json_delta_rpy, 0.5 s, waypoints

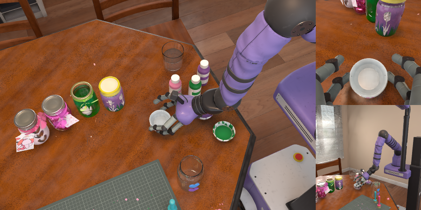R 246 539 55, 41 69 -60, 86 -51 0, 84, tips 18 -50 147, 18 50 147, -18 39 148, -18 -40 147. Camera -229 702 948, 49 -17 -85, -39 -92 -4

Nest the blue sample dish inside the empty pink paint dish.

{"arm": {"position": {"x": -0.1, "y": -0.9, "z": -6.3}, "rotation": {"roll": 0.0, "pitch": 0.0, "yaw": -0.1}, "grip": 0.67, "thumb": {"thumb_x": 0.0, "thumb_y": 0.1, "thumb_z": 0.0}, "index": {"index_x": 0.0, "index_y": -0.6, "index_z": 0.0}, "middle": {"middle_x": 0.0, "middle_y": 1.0, "middle_z": -0.2}, "ring": {"ring_x": 0.0, "ring_y": -0.9, "ring_z": -0.2}}}
